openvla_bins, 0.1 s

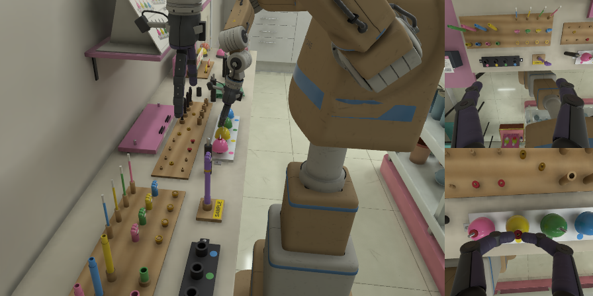R 2 -92 1292, -23 81 54, 20 -51 84, 9, tips 0 -14 131, 0 11 131. L -68 -104 683, -3 85 52, 10 -51 85, 126, tips 0 75 146, 0 -74 147. Base. Camera 677, 3 -85 -52

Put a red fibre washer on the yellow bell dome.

128 131 130 128 128 128 0 128 128 128 128 128 128 128 128 128 128 128 128 255 128 128 128 128 128 128 128 128 128
